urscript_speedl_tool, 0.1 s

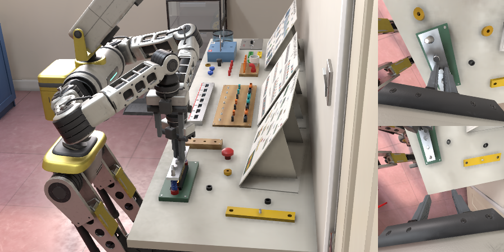R -89 696 1356, 0 100 0, 99 0 -16, 51. L -79 889 1565, 0 100 -1, 77 0 -63, 13. Base. Camera 986, -2 45 89, 100 5 0

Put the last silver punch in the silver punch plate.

speedl(in_tool([0.000, 0.000, 0.000, 0.00, 0.00, 0.00]), a=5) # right
rq_move(137) # right
speedl(in_tool([0.000, 0.000, -0.004, 0.00, 0.00, 0.00]), a=5) # left
rq_move(191) # left
set_base([0.000, 0.000, 0.00])
